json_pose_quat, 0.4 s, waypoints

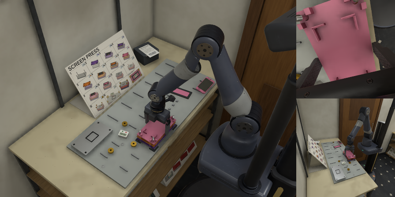R 414 106 66, 0 0 -100, -100 0 0, 103. Base. Camera -94 852 1153, 42 -57 -71, -80 -60 -1
{"arm": {"position": [0.414, 0.106, 0.066], "rotation": [0.000, -0.708, 0.707, 0.001], "gripper": 0.103}, "base": [0.000, 0.000, 0.000]}

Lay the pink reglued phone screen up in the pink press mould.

{"arm": {"position": [0.415, 0.106, 0.070], "rotation": [0.002, -0.707, 0.707, -0.001], "gripper": 0.110}}
